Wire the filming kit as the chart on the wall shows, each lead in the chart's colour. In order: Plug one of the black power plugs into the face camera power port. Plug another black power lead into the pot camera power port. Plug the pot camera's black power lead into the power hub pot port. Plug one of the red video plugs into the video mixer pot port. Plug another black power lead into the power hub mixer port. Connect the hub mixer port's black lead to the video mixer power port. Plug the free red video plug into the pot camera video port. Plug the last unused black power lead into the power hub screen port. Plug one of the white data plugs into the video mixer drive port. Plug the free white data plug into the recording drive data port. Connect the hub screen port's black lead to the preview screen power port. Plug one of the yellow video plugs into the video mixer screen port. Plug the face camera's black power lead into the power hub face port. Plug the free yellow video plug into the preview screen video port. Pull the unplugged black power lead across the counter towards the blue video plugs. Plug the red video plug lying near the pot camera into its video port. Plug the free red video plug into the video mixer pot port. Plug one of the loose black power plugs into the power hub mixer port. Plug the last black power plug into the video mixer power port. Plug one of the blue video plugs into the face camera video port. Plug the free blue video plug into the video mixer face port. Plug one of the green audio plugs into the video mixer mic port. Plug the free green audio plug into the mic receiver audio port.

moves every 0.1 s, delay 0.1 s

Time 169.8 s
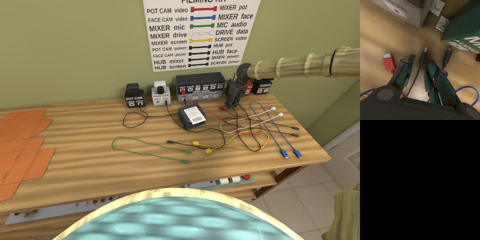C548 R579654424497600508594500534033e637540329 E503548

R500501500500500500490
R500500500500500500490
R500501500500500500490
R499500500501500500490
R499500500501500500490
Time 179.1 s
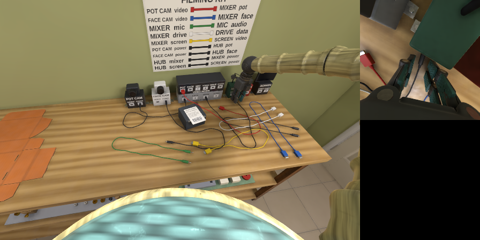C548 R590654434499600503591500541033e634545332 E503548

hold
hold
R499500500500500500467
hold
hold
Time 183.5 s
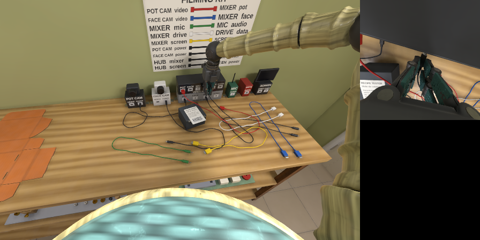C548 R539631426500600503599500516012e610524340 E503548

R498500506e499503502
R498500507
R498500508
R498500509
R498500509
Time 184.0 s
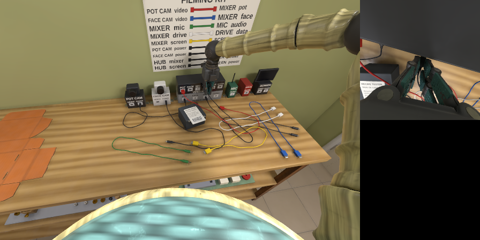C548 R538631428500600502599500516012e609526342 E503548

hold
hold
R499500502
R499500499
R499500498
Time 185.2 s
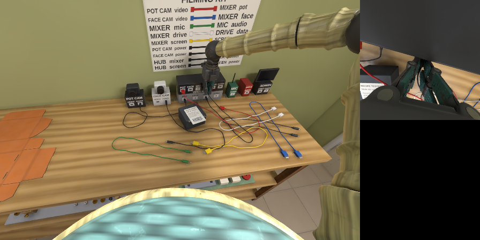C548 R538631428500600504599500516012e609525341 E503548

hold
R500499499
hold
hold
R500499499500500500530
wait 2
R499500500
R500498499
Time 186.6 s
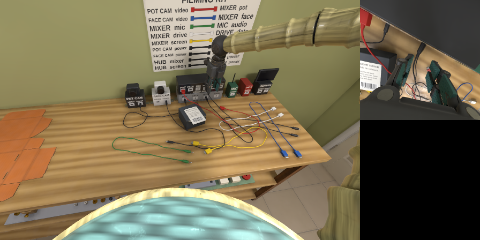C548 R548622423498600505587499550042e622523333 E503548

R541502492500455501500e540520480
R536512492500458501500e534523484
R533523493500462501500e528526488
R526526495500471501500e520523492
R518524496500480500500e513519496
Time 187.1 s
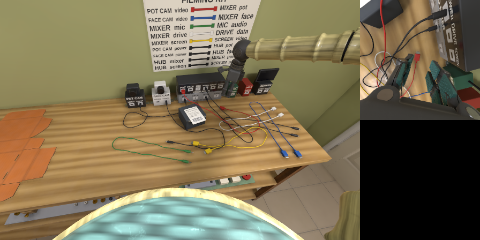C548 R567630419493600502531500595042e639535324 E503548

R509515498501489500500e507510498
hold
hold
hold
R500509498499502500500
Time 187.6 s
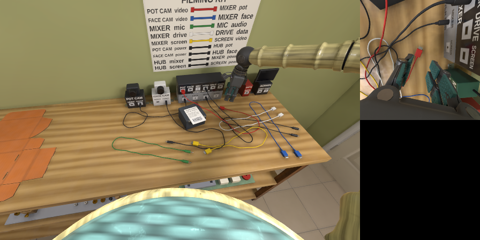C548 R570634418492600502522499598042e641538324 E503548

R500520495499505500500
R499529494500507500500
R498532493500507500500e501512503
R499531495500505500500e501514504
R500527497501503500500e500512504
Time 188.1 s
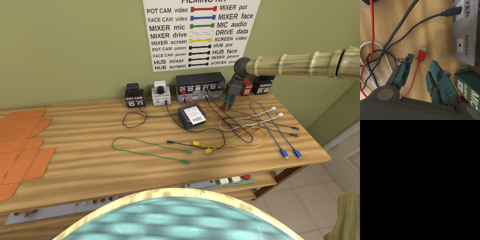C548 R570648415493600502531500595042e641543326 E503548

R500520499
R500513499
R499505499
R499502499
hold
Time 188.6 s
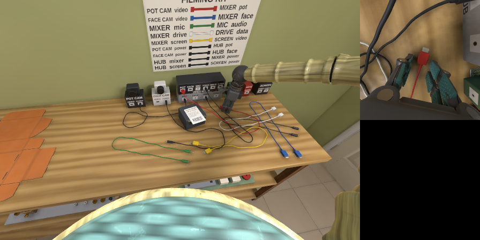C548 R570654415493600503532500595042e641545327 E503548

hold
R500502500500501500490
R500502500500501500490
R499502500500500500490
R500502501500500500468
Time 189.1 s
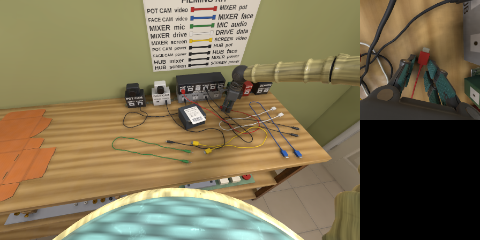C548 R570654415493600502533500594031e640545327 E503548

hold
R499502500
hold
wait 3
R500488499
R500473499e505490492
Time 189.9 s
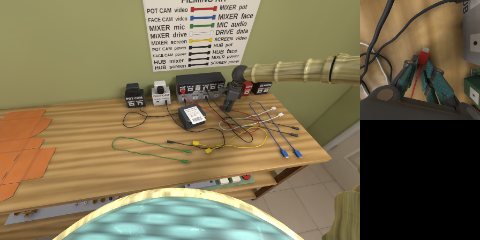C548 R570654415493600502533500594020e640544327 E503548

R496457497500501500500e505482489
R489452493500503500500e502478490
R475457489500507500500e495475495
R461467484499510500500e487476502
R454472482499511499500e482475505
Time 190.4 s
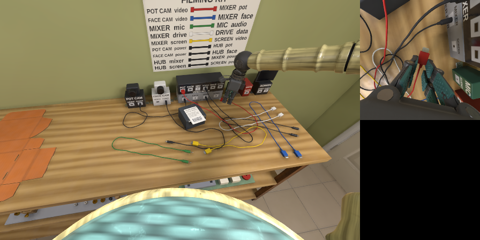C548 R562633411493600504540500591020e639533323 E503548

R452475482500512500500e480477507
R450478482500512500500e478478508
R450482482500512500500e474479510
R449486483500511501500e470480512
R447489483499511501500e468481513
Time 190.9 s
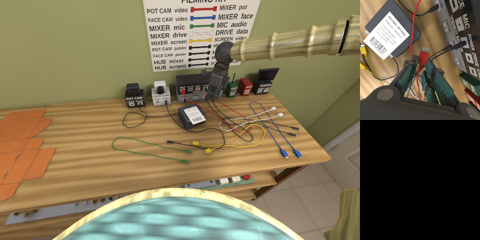C548 R536621401495600505560499580020e626520328 E503548

R446491484500511500500e464483515
R446494484500510500500e462485515
R445497484500510501500e460486515
R445498485500510501500e458487515
R445498486500510500500e455488514
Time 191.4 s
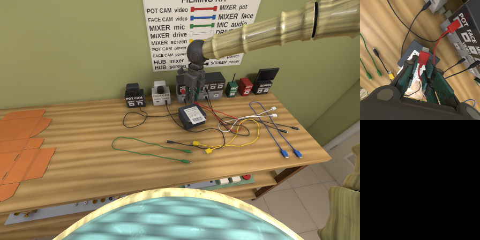C548 R507618392496600506575499567020e604511336 E503548

R446499486500510500500e453490513
R446499486500510501500e454491511
R445498488500510501500e452491509
R444496490500510501500e450492508
R444494493500511500500e450494506
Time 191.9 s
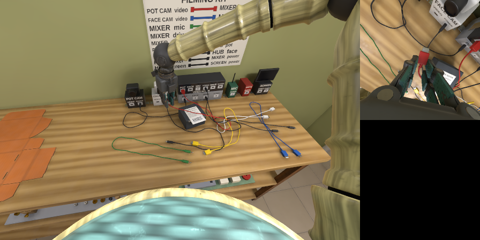C548 R477617385497600506586500551020e577506342 E503548

R446491501500511500500e451497505
R447490510501512501500e450500505
R448495515501512501500e450505506
R449506516501512501500e449512507
R456523514501510501500e453519509
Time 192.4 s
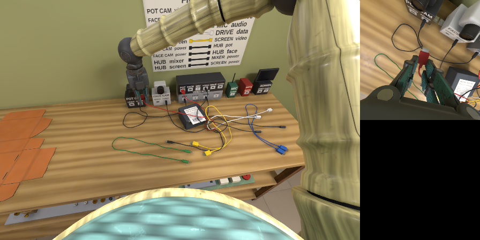C548 R448614388498600507595499531020e549508345 E503548

R467538511501508501500e461524510
R476548508501506501500e467528511
R483552506501504500500e472531511
R486549507501503500500
R489543508501503501500
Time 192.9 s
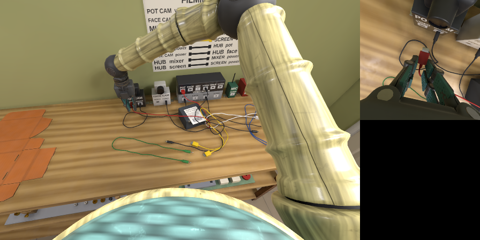C548 R432636393500600507598499519020e530524351 E503548

R492530510
R496519511
R499508507
R500503502500500500500
hold
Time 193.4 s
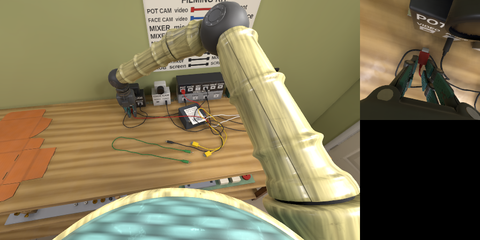C548 R429648398499600507599500516020e526530353 E503548

hold
hold
hold
R495500507e498508502
R491500513e494512503
R491500514500501500500e493511502
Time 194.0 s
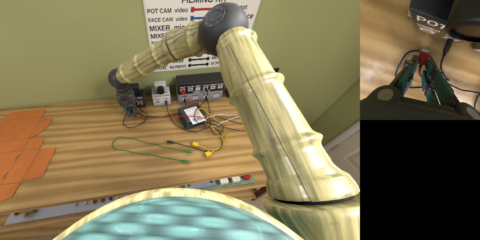C548 R428648400499600507599500516020e525533354 E503548

R493500511
R496500508
R498499508
R499500506
R499500505
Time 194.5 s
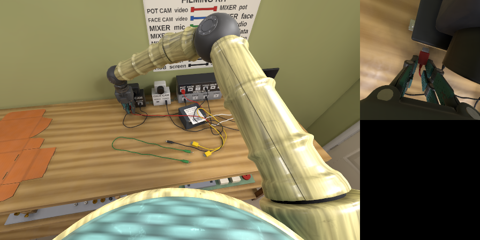C548 R426648405499600507599499516020e523536354 E503548

R499500504
R498501505
R498501505
R498501507
R498501509
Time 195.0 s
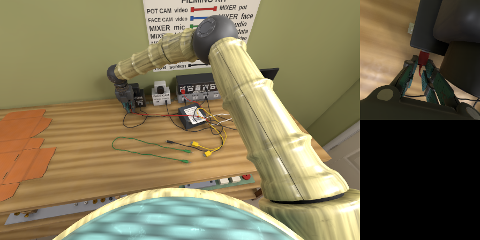C548 R425648407500600506599499515020e522537354 E503548

R498501509
R498501510
R498501509
hold
R498501509
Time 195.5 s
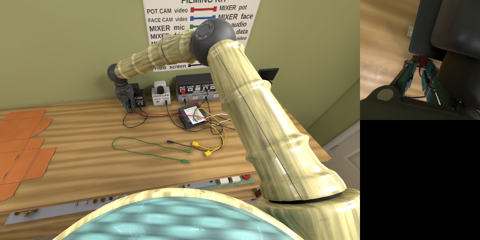C548 R425648408500600505599499515020e521539355 E503548

hold
hold
R499501504
R500501500
R500501498
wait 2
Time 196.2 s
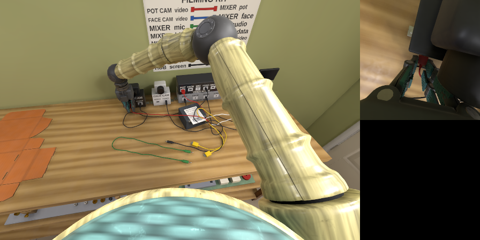C548 R425648407499600507599500516020e522537354 E503548

R500499500
hold
hold
hold
R500500499500500500522
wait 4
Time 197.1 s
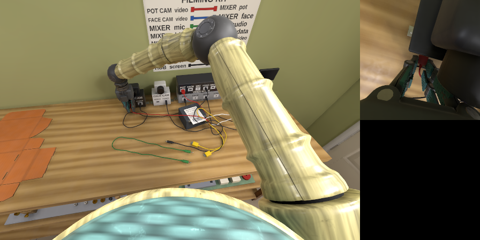C548 R425648408499600507599500516020e522537354 E503548

hold
hold
hold
R501496498
R504486493
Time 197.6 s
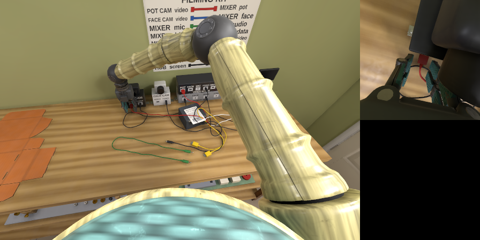C548 R425648407499600507599500516042e522536354 E503548

R514476490500502500500
R531470491500505500500e531469496
R545470495500508500500e542468496
R552471498499509500500
R554471498498509500500
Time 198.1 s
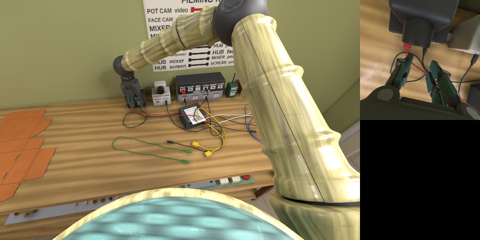C548 R443633404500600508600500506042e538520351 E503548

R554472498498509500500e547472490
R555473498499509500500e548476489
R556476498499509500500e547477487
R557478498498509499500e546479485
R558481498498510499500e545482485
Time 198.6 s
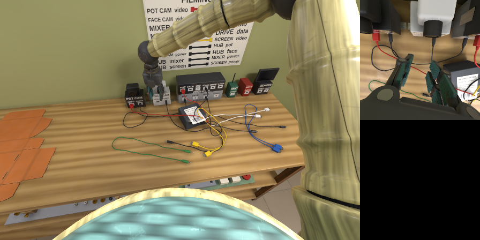C548 R473619403500600506599500489042e564506344 E503548

R559485498499510500500e546485484
R560488498499510500500e545487483
R561492498498510500500e544491482
R561495498498510500500e543493482
R561498498499510499500e542495482
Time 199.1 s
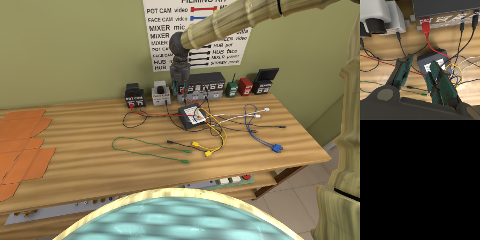C548 R505614402500600504596501471042e589499334 E503548

R561498499499510499500e541496481
R560500498499510500500e540499480
R560500498499510500500e539500479
R560500498499510499500e538501479
R560500498499510499500e536502478
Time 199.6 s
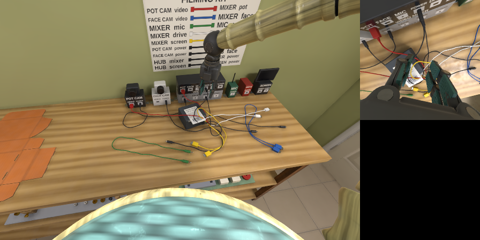C548 R539614401501600503588500453042e612499323 E503548

R560500498499510500500e535503477
R561501498499510500500e535505477
R560502498499510500500e533506478
R560503498499510500500e531507478
R559503498499510499500e529508478
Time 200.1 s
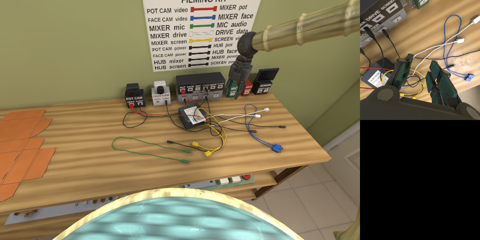C548 R572615400500600501578501438042e631502310 E503548

R559503498500510499500e528509478
R558504498500510500500e527510479
R553504498499509500500e523510482
R545503499499508500500e518509485
R534502500500506499500e512506489
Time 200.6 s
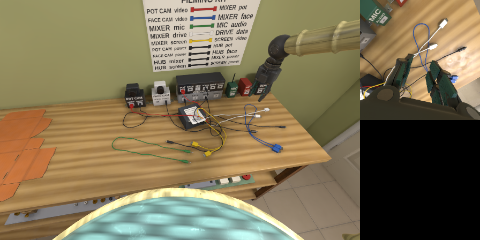C548 R601617399499600500566500425042e645508299 E503548

R522501499500504499500e508504493
R510500499
hold
hold
hold
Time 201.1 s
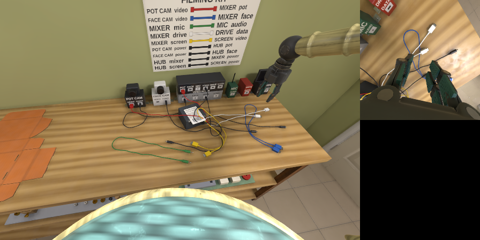C548 R608617399500600500563500423042e648509297 E503548

R493495490501507499500
R487492478501516498500
R480489465501525497500e491473481
R474492457501531497500e486468480
R474507456501533497500e481469488
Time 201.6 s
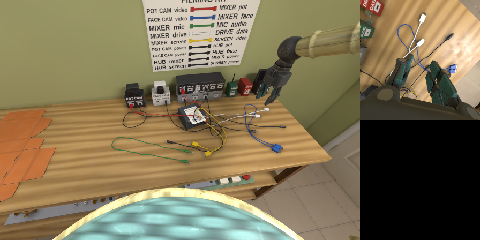C548 R600614386504600502533500406042e644498290 E503548

R477523459501531496500e477474500
R483534469500523497500e478485511
R488536479499516499500e482494517
R492531485499511499500e486500518
R494523489500508499500e490501514
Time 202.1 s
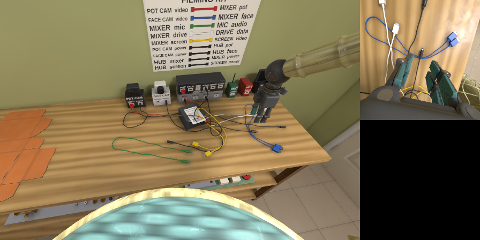C548 R592630370509600499493500400042e633490295 E503548

R497512495500504500500e495501508
Re499501503
hold
R500500499
hold
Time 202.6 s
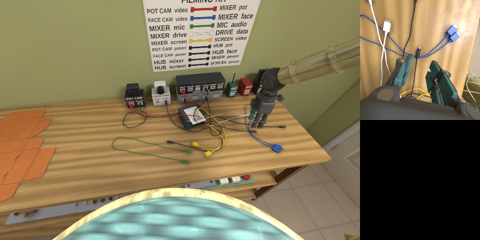C548 R591633369509600499490500401042e631491297 E503548

hold
R502509502500499500490
R506519504500497500500e502511511
R509528505500496500500e504516515
R511531505500496500500e503518517
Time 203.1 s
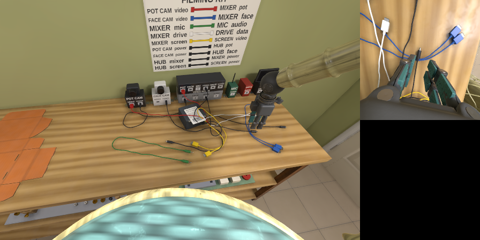C548 R593641370509600499494500400032e632495301 E503548

R508530503500497500500e501516517
R504526502e499514515
R501520501e498510513
R499513500e497506509
R493506500e493501508
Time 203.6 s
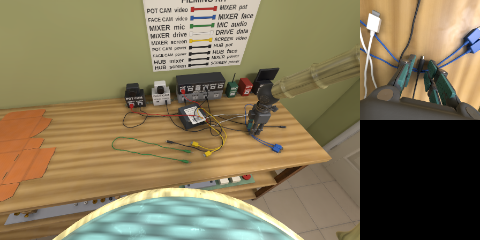C548 R596654371509600499496500400032e632501309 E503548

R486502500e490499508
R481502501500499499500e488499510
R482502501e489499510
R492502500e496500505
R502502499e503502499
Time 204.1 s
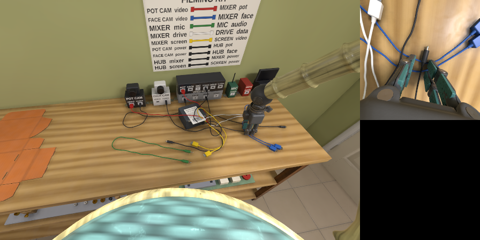C548 R590654372510599500497500400032e627500312 E503548

R506503498e505503498
R506503499e504503499
R504503499e502502501
Re500501502
hold
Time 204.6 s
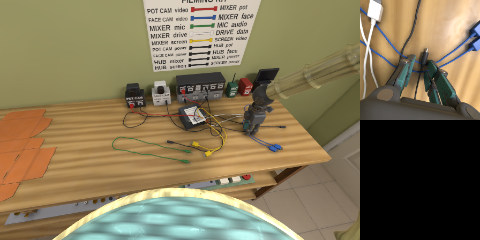C548 R591654372509600500497501400032e629501311 E503548

hold
R502503499499501500490
R502503499499501500490
R502503499499500499490
R500503499499500499490
R500503499499500499490
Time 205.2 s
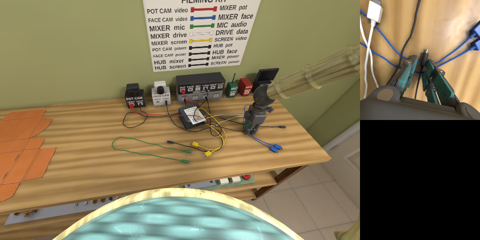C548 R591654372509600500497501400020e630501311 E503548

R500503498499500499492
R500503499499500499493
R500503498499500500494
R500503498500500500494
R500503499500500499494
